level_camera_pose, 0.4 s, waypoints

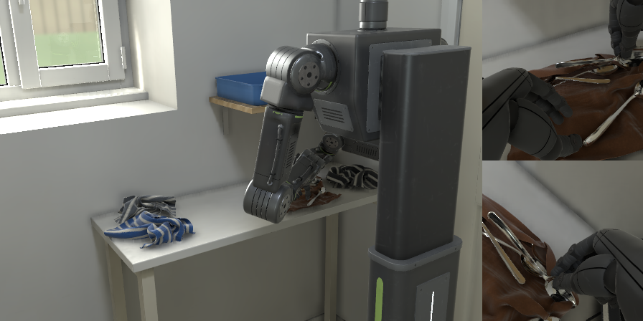R 227 565 1655, -2 100 4, -41 -5 91, 0, tips 13 45 103, 20 54 105, 6 56 105, -9 36 47, -18 35 42. L 178 580 1542, 31 89 34, 66 6 -75, 20, tips 13 -23 104, 18 -56 105, 4 -56 105, -11 -56 102, -24 -58 92. Base. Camera 1420, -1 29 96, 100 3 0
R557641664498600504459495591000t500500500i500500500m500500500r500500500l500500500 L545645636531589534566506425020t500500500i500500500m500500500r500500500l500500500 B500500500

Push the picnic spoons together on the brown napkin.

Rt502512495i499494498m499495498 L533640642542586530549506413024t500502500i500498500m500498500r500498500l501499500
